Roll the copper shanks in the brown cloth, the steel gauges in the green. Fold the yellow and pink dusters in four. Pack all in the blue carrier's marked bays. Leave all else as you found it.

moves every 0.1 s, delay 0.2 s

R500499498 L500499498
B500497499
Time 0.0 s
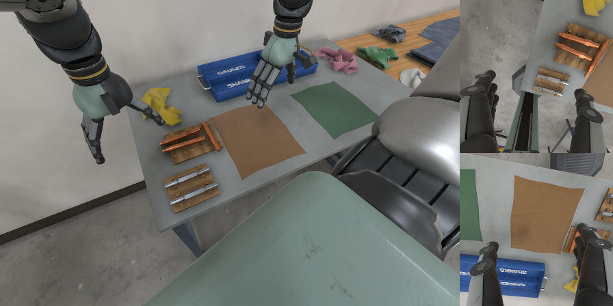C554 R533585371500600501422500438126t500425645i523574647m500574647r477574647e591499325 L445582324499600500578500562126t500576645i523426647m500426647r477426647e417493254 E461554

B500490496
B500481492
B499471488
B499463485
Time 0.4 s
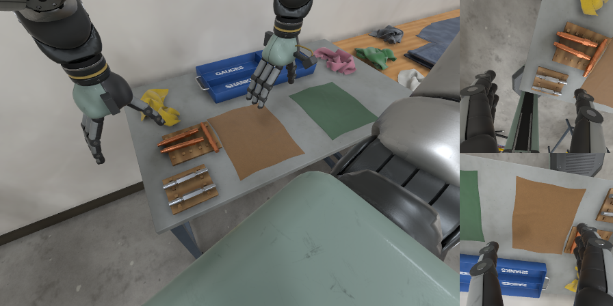C554 R534584371500600501422501438126t500425645i523574647m500574647r477574647e592499325 L445582324500600500578500562126t500576645i523426647m500426647r477426647e418493254 E461554

B498455482
B498450480
B498445478
B498443477
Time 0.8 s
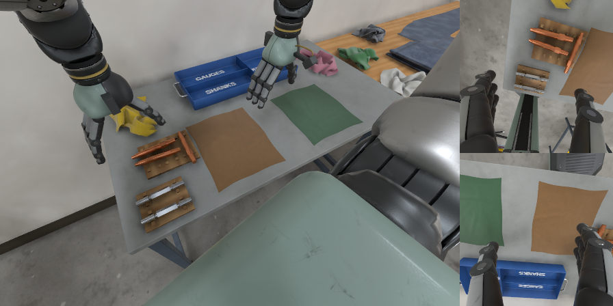C554 R534585371500600501422500438126t500425645i523574647m500574647r477574647e589499324 L445582324500600500578500562126t500576645i523426647m500426647r477426647e416493252 E461554

B498440475
B498439475
B498442476
B498446478
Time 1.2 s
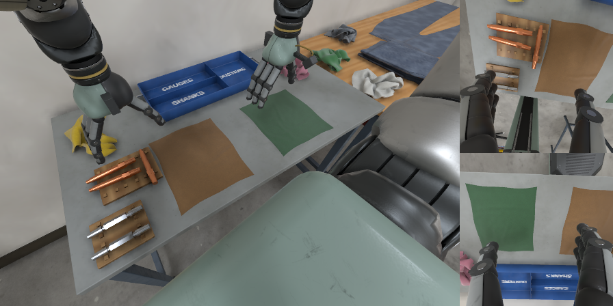C554 R533584371500600501422500438126t500425645i523574647m500574647r477574647e588499323 L445582324500600500578500562126t500576645i523426647m500426647r477426647e415493251 E461554

B498450479
B498456482
B499463485
B500472489
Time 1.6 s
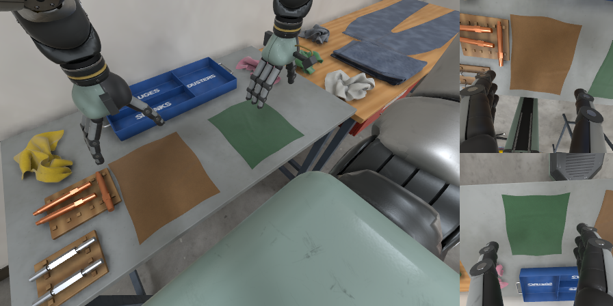C554 R533585370500600500422500438126t500425645i523574647m500574647r477574647e588499323 L445582323499600500578501562126t500576645i523426647m500426647r477426647e415493251 E461554

B500482493
B500491496
hold
hold
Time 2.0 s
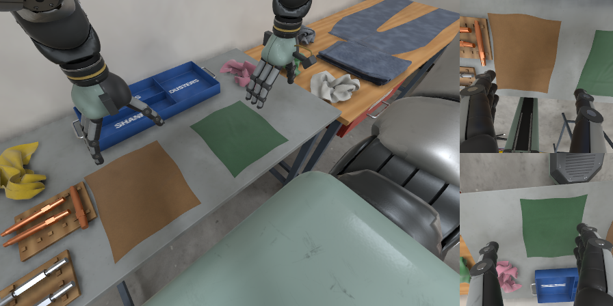C554 R532585370500600500422500438126t500425645i523574647m500574647r477574647e590499323 L444582323499600500578501562126t500576645i523426647m500426647r477426647e416493252 E461554

hold
hold
hold
hold
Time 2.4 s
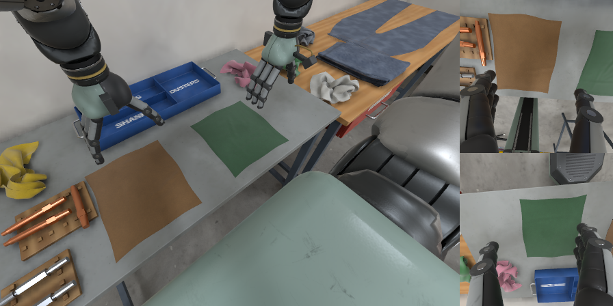C554 R533584370500600501422500438126t500425645i523574647m500574647r477574647e592499325 L445582324500600500578500562126t500576645i523426647m500426647r477426647e418493254 E461554

hold
hold
R500498498 L500498498
R500493499e499494501 L500493499e502495502
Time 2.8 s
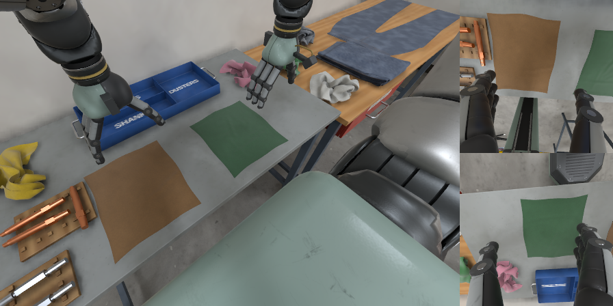C554 R533585370500600501422500438126t500425645i523574647m500574647r477574647e591499324 L445582324499600500578500562126t500576645i523426647m500426647r477426647e417493254 E461554

R500485499e498486502 L500486499e501487502
R500478498e498480501 L500479498e501481502
R500474498e498477500 L500474497e502478501
R500473498e498476500 L500473498e503477501
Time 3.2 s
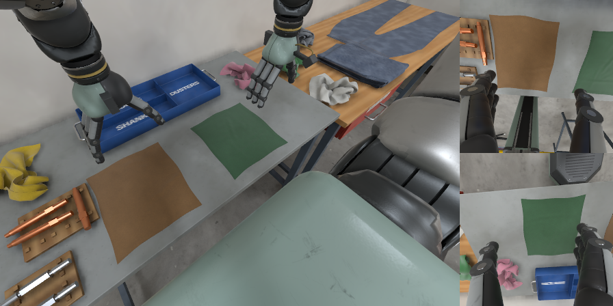C554 R533584370500600501422500438126t500425645i523574647m500574647r477574647e591500324 L445582324499600500578500562126t500576645i523426647m500426647r477426647e418494254 E461554

R500476498e498478501 L500477498e502479502
R500478499e498479501 L500479499e502480502
R500480499e498480502 L500480499e501481502
R500485498e499482503 L500485498e499484504
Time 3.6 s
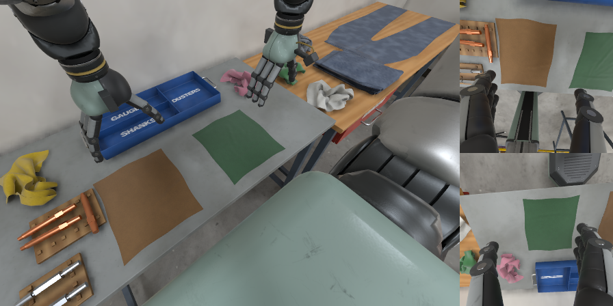C554 R533583371500600501422500438126t500425645i523574647m500574647r477574647e591499324 L445580324499600500578500562126t500576645i523426647m500426647r477426647e418493254 E461554

Re499490503 L500493498e499492504
hold
hold
hold
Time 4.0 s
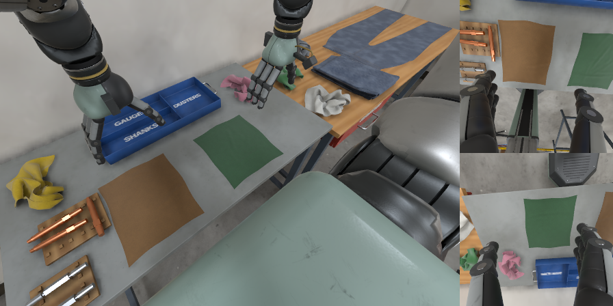C554 R533585370500600501422500438126t500425645i523574647m500574647r477574647e592499325 L445582324499600500578500562126t500576645i523426647m500426647r477426647e417493254 E461554

hold
R500498498 E502500
E518500
E548501
E581501
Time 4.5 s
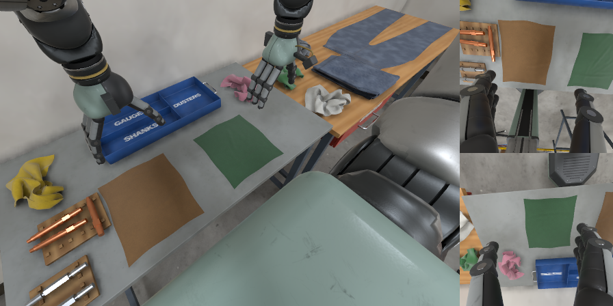C554 R534585370500600501422500438126t500425645i523574647m500574647r477574647e592499324 L445582324499600500578500562126t500576645i523426647m500426647r477426647e417493254 E461554

E606502
E615502
L499499498 E603502
E573501
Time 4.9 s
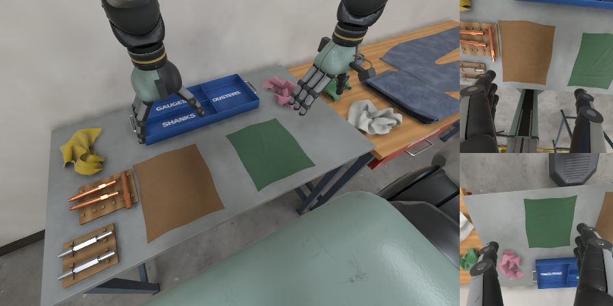C554 R571585356500600501407500462126t500425645i523574647m500574647r477574647e614499295 L473582336499600500593500538126t500576645i523426647m500426647r477426647e427493277 E478554

hold
hold
hold
hold
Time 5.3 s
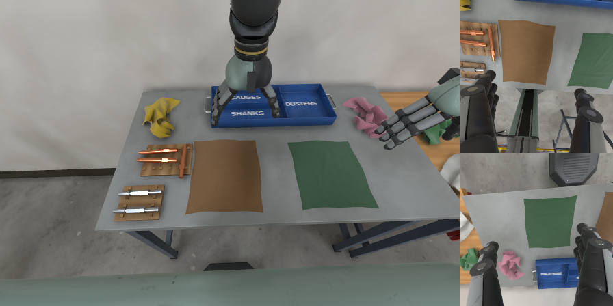C555 R611584323500600501400500498126t500425645i523574647m500574647r477574647e629499251 L512582340500600500600500502126t500576645i523426647m500426647r477426647e448493301 E499554

hold
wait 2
L497500499500499500500t500499500
L496501499500498500500t500493502i500504501m500504501r500504501
L493503500500497500500t500499500i500502500m500502500r500502500
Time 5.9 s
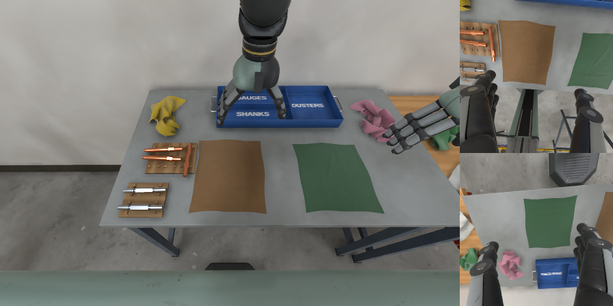C555 R613584321500600501400500500126t500425645i523574647m500574647r477574647e629499248 L514582339500600500600500500126t500576645i523426647m500426647r477426647e449493302 E500554

L490505500500496500500t500497500i500504500m500504500r500504500
L487507500500494500500t500497499i500504499m500504499r500504499
L485508501500492500500i500504500m500504500r500504500
L483510501500491500500t500497500i500504500m500504500r500504500
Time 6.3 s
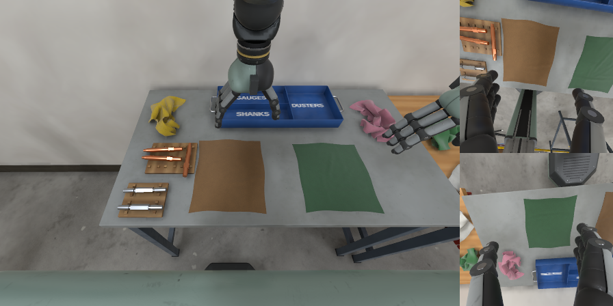C555 R613584321500600501400500500126t500425645i523574647m500574647r477574647e629499248 L511584340499600500600501505124t500572646i523430647m500430647r477430647e447494303 E500554

L481512502500490500500t500497500i500505500m500505500r500505500
L479513502500489500500t500497500
L477514502500488500500t500496500i500504500m500504500r500504500
L475515503500487500500i500504500m500504500r500504500
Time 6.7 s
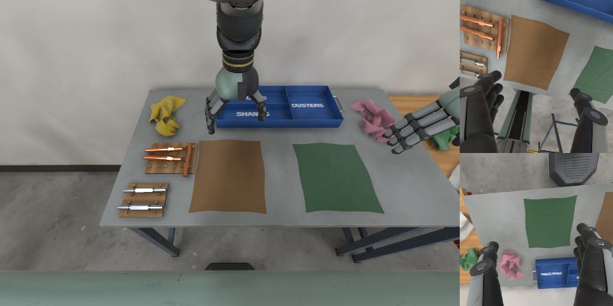C555 R613584321500600501400500500126t500425645i523574647m500574647r477574647e629499248 L504589341499600500598500520114t500568645i523436647m500436647r477436647e441496305 E500554

L474516503500486500500t500496500i500504500m500504500r500504500
L473517502500485500500t500493500i500504500m500504500r500504500
L472518503501485500500t500496500i500505500m500505500r500505500
L471518503501485500500t500494499i500505500m500505500r500505500
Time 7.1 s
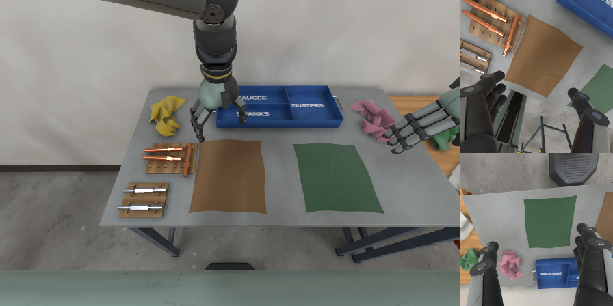C555 R613584321500600501400500500126t500425645i523574647m500574647r477574647e630499248 L494596343500600500592500539105t500563646i523441647m500441647r477441647e432501308 E500554

L471518504500485500500t500497499i500505500m500505500r500505500
L470519504500484500500t500494499i500505500m500505500r500505500e481512502
L470519503500484500500t500497500i500505500m500505500r500505500e481511500
L469520503500483500500t500494500i500505500m500505500r500505500
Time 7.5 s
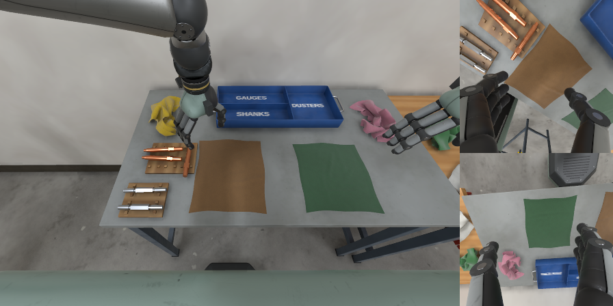C555 R613584321500600501400500500126t500425645i523574647m500574647r477574647e630499248 L482604345500600500580500560093t500557645i523446647m500446647r477446647e422506309 E500554

L469520504500483500500t500496500i500505500m500505500r500505500
L469519504500484500500t500493500i500505500m500505500r500505500
L470519504500484500500t500496500i500505500m500505500r500505500
L471518503500484500500i500505500m500505500r500505500
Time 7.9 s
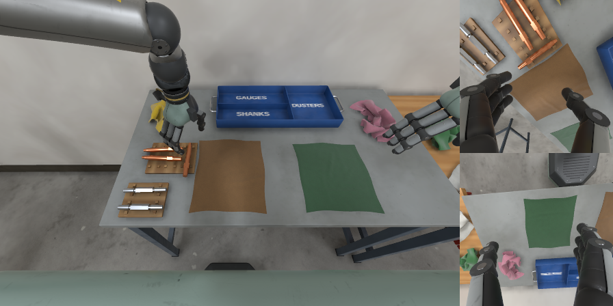C555 R613584321500600501400500500126t500425645i523574647m500574647r477574647e630499248 L469613347500600500563500578083t500552645i523452647m500452647r477452647e412512309 E500554

L472518503500485501500t500496500i500505500m500505500r500505500
L473517504501486501500t500493500i500505500m500505500r500505500
L474517503501486500500t500495500i500505500m500505500r500505500
L476515503500487500500t500493500i500505500m500505500r500505500
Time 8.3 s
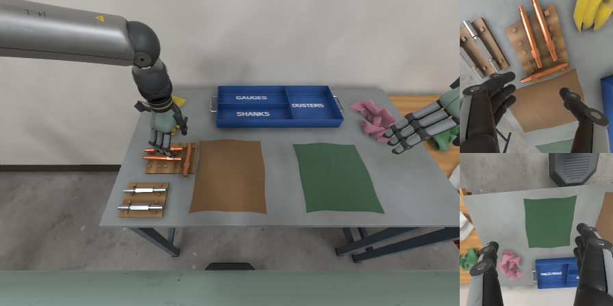C555 R613584321500600501400500500126t500425645i523574647m500574647r477574647e630499248 L457622349500600500543500590073t500548645i523458647m500458647r477458647e404518308 E500554

L477514502500488500500t500496500i500505500m500505500r500505500
R499499499 L478513502500489500500t500495500i500505500m500505500r500505500
L480512502500489500500t500495500i500505500m500505500r500505500
L483511502501491500500t500495500i500505500m500505500r500505500
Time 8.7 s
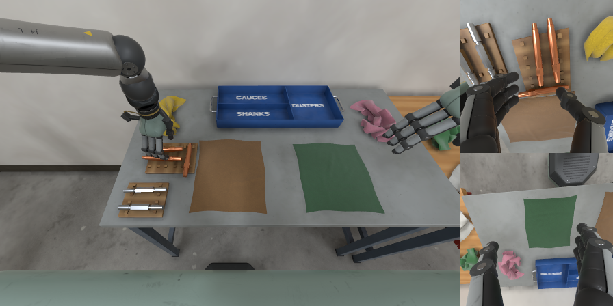C555 R613584321500600501400500500126t500425645i523574647m500574647r477574647e630499248 L446628351500600500524500597061t500542645i523463647m500463647r477463647e398524306 E500554

L485509501501492500500t500494500i500505500m500505500r500505500
L488507500500493500500t500495500i500505500m500505500r500505500
L490506500500495500500t500495500i500505500m500505500r500505500
L493504500500497500500t500495500i500504500m500504500r500504500
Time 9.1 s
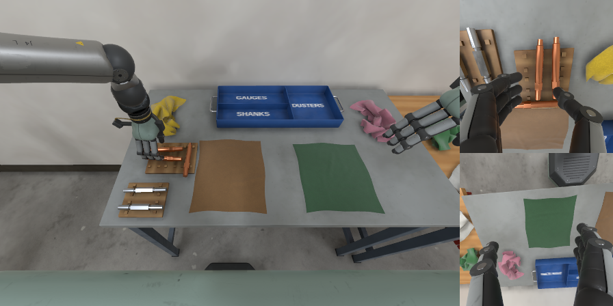C555 R613584321500600501400500500126t500425645i523574647m500574647r477574647e630499248 L439633352500600500511500599050t500537645i523469647m500469647r477469647e393527305 E500554

L496502500500498500500t500495500i500503500m500503500r500503500
Lt500495500
Lt500496499i500503499m500503499r500503499
Lt500491498i500505499m500505499r500505499
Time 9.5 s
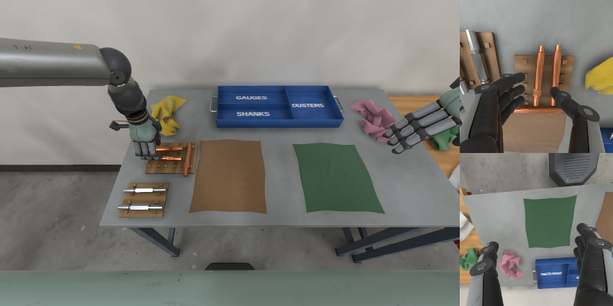C555 R613584321500600501400500500126t500425645i523574647m500574647r477574647e630499248 L437635352500600500506500600040t500531645i523473647m500473647r477473647e392529304 E500554

Lt500499500i500501500m500501500r500501500
Lt500500501i500498501m500498501r500498501
Lt500502501
L499499499i500498500m500498500r500498500
L499498498
hold
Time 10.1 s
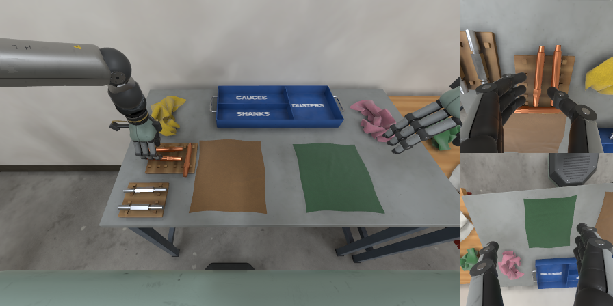C555 R613584321500600501400500500126t500425645i523574647m500574647r477574647e630499248 L437635352500600500506500600035t500528645i523475647m500475647r477475647e392529304 E500554

hold
hold
L501505499t500499500
L502511499t500495499i500502500m500502500r500502500
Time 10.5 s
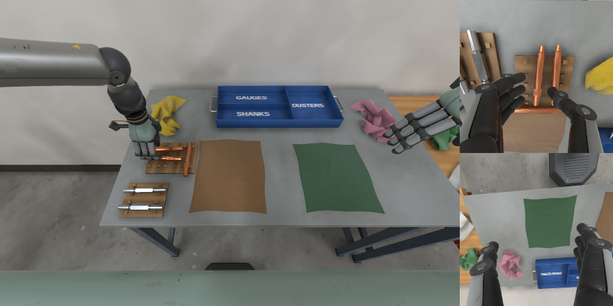C555 R613584321500600501400500500126t500425645i523574647m500574647r477574647e630499248 L437635352500600500506500600036t500528645i523474646m500474646r477474646e392529304 E500554

L503517499500499500500t500498500i500501500m500501500r500501500
L504520500t500496500i500504500m500504500r500504500
L504518500t500495499e503515506
L503513499t500487495i500507498m500507498r500507498
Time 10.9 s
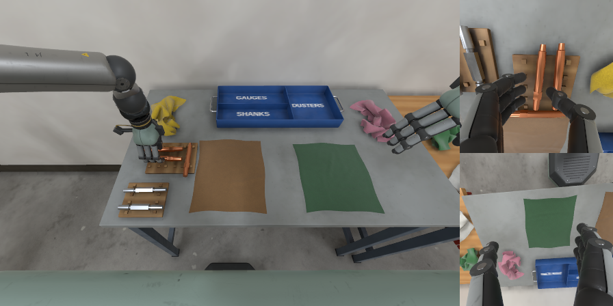C555 R613584321500600501400500500126t500425645i523574647m500574647r477574647e630499248 L438641352500600500505500600033t500525645i523475646m500475646r477475646e393532306 E500554

L501506498t500499500i500502500m500502500r500502500
Lt500496500i500502500m500502500r500502500
Lt500492498i500505499m500505499r500505499
Lt500504502i500500501m500499501r500499501
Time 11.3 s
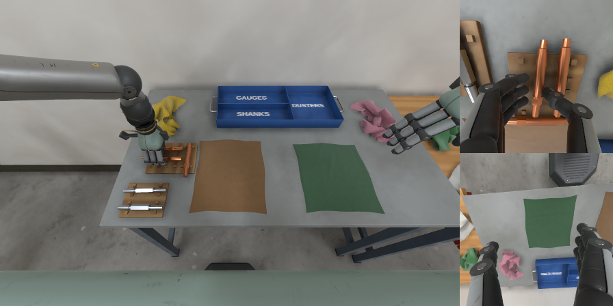C555 R613584321500600501400500500126t500425645i523574647m500574647r477574647e630499248 L439646352500600500505500600021t500519643i523480646m500480646r477480646e394536307 E500554

L499500500i500498501m500498501r500498501
L499502500i500497501m500497501r500497501
L500503499t500503501m500499500r500499500
L500504499t500501500
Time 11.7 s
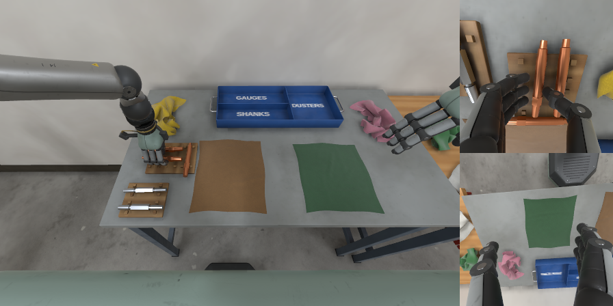C555 R613584321500600501400500500126t500425645i523574647m500574647r477574647e630499248 L439646353500600500505500600023t500520645i523480647m500480647r477480647e394536307 E500554

L500505499
L499505499
L499504499
L500503499
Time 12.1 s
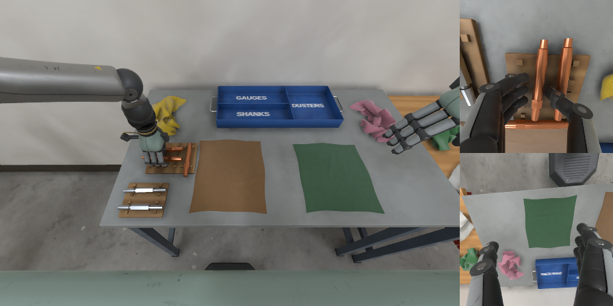C555 R613584321500600501400500500126t500425645i523574647m500574647r477574647e630499248 L439648353500600500505500600025t500522645i523479647m500479646r477479646e394538308 E500554

hold
L499502498r500498501
hold
L499499499r500497502
hold
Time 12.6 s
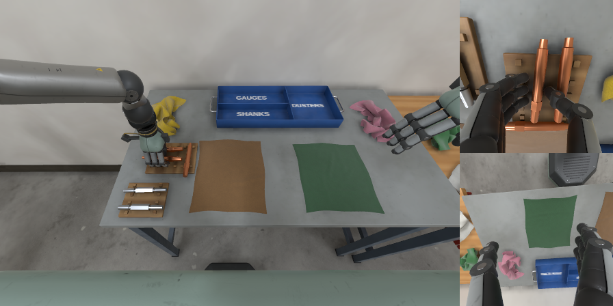C555 R613584321500600501400500500126t500425645i523574647m500574647r477574647e630499248 L439649353500600500505500600025t500522645i523479647m500479646r477481646e394538308 E500554

Lr500496502
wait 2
Lr500496501
Lt500499500i500501500m500501500r500498500
L499501498t500497500r500501500
Lt500494498i500503499m500503499r500503499
Lt500490497i500505499m500505499r500505499
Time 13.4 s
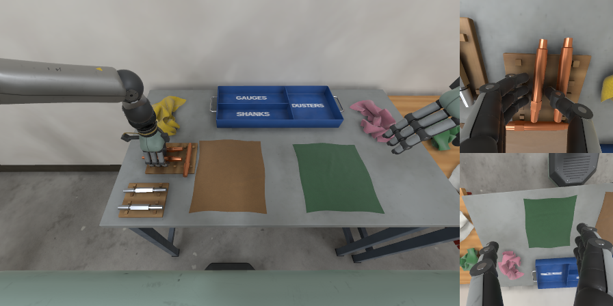C555 R613584321500600501400500500126t500425645i523574647m500574647r477574647e630499248 L439649353500600500505500600024t500522645i523479647m500480646r477481646e394538308 E500554

L500501500t500490497i500506499m500505499r500505499
L500501500t500490497i500505499m500505499r500506499
L500501500t500494498m500503499
Li500506498m500503499r500507498
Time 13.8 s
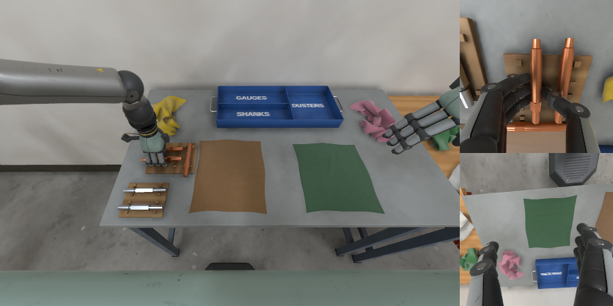C555 R613584321500600501400500500126t500425645i523574647m500574647r477574647e630499248 L439649353500600500505500600014t500515643i523483646m500484646r477484646e394538308 E500554

Lt500496499r500506499
L499502499t500495498r500506498
Lt500491497i500507498m500505499r500508498
hold
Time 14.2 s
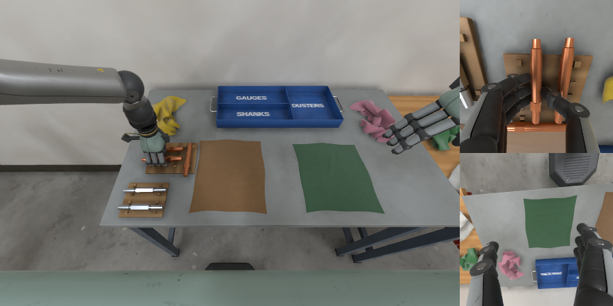C555 R613584321500600501400500500126t500425645i523574647m500574647r477574647e630499249 L439649353500600500505500600013t500515643i523483646m500484645r477484646e395539309 E500554

Lt500488496i500508498m500505499r500509497
Lt500485494i500510497m500507498r500511496
Lt500484493
hold
Li500510497
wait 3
L500499500
L500495500
L500490500
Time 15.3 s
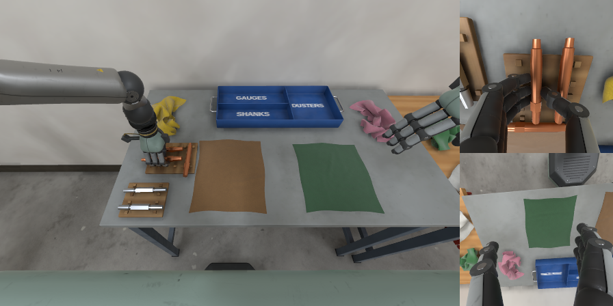C555 R613584321500600501400500500126t500425645i523574647m500574647r477574647e630499249 L439649353500600500505500600012t500515643i523484646m500485646r477485646e394539309 E500554

L500485500
L500483500
L499483500
L499487500
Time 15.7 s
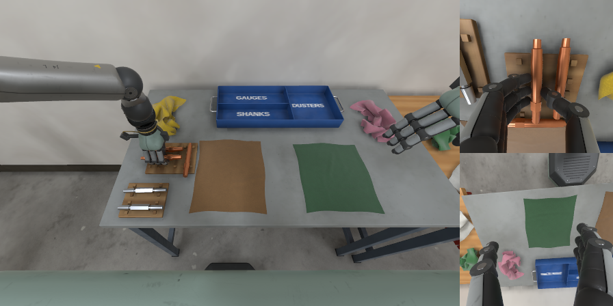C555 R613584321500600500400500500126t500425645i523574647m500574647r477574647e630499248 L439646353500600500505500600012t500515643i523484646m500485646r477485646e394537307 E500554

L500491500
L500494500
hold
hold
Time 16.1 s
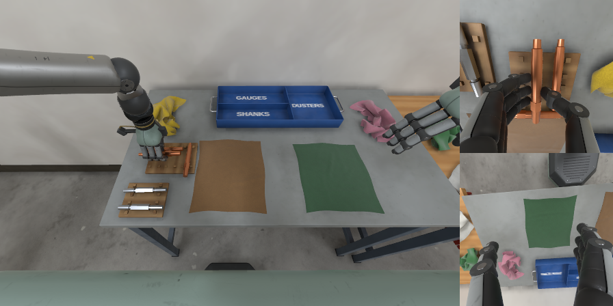C555 R613584321500600501400500500126t500425645i523574647m500574647r477574647e630499248 L439641353500600500505500600012t500515643i523484646m500485646r477485646e393534307 E500554

hold
L506498499
L514497499
L524495500
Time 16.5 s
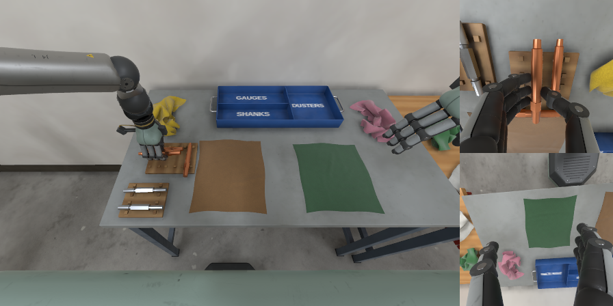C555 R613584321500600501400500500126t500425645i523574647m500574647r477574647e630499248 L440640353500600500505500600012t500515643i523484646m500485646r477485646e394534307 E500554

L532494500500499500500i500510496m500508497r500512495
L538494501
L540495501501499500500e532498516
L540496501501499500500
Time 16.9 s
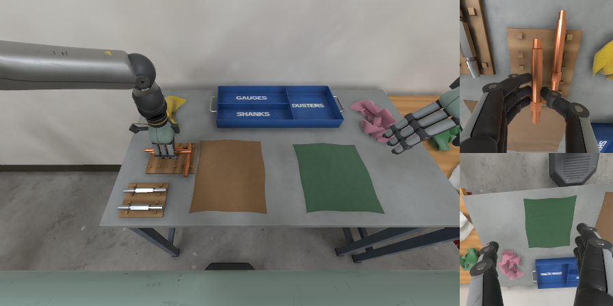C555 R613584321500600501400500500126t500425645i523574647m500574647r477574647e630499248 L451639354500600500504500600012t500515644i523484646m500486646r477485646e400534310 E500554

L538496500500499500500
L535499500
L533500501
L533502501
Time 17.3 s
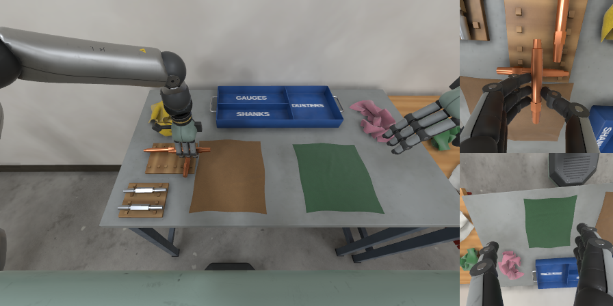C555 R613585321500600501400500500126t500425645i523574647m500574647r477574647e630499248 L469638355500600500503500600012t500515644i523484646m500486646r477485646e412534317 E500554

L534504501
L533506501
L532507500501499500500
L530509500
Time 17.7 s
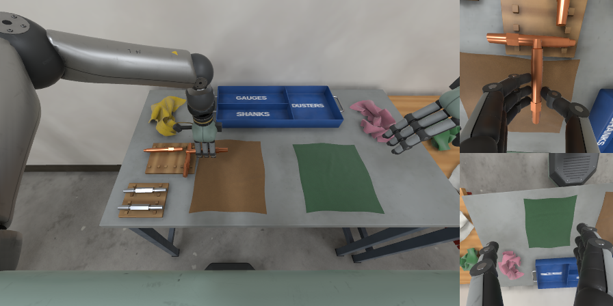C555 R613585321500600501400500500126t500425645i523574647m500574647r477574647e630499248 L484640356500600500503500600012t500515644i523484646m500486646r477485646e425536321 E500554

L527510500e529507503
L522515499
L517517500
L508511499
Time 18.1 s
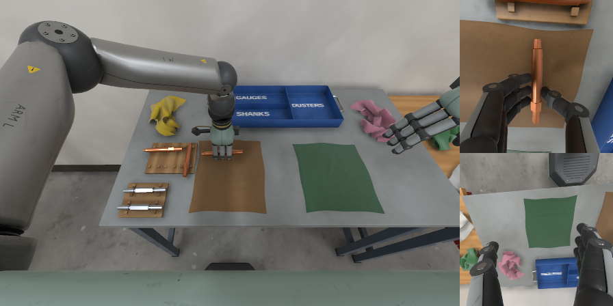C555 R613584320500600501400500500126t500425645i523574647m500574647r477574647e629498248 L497645356499600500502500600012t500515644i523484646m500486646r477485646e438540323 E500554

L502503499
hold
hold
hold
